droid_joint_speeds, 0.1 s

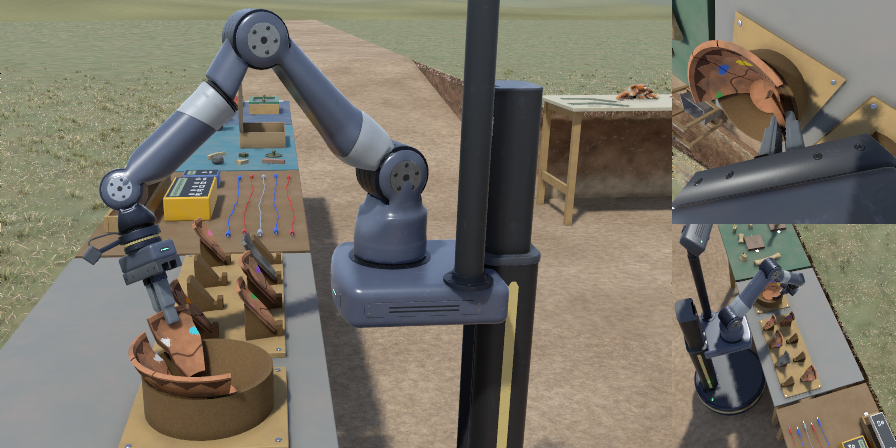R joints -18 51 80 25 64 -40, 466 226 123, -31 30 -90, 62 -65 -43, 8. Torso joints 571. Base. Camera 278 1383 623, -8 -96 -29, -100 8 0

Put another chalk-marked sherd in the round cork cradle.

[0.06, 0.02, 0.02, 0.10, -0.03, -0.15, 1.00, 0.000, 0.000, 0.000, 0.00]
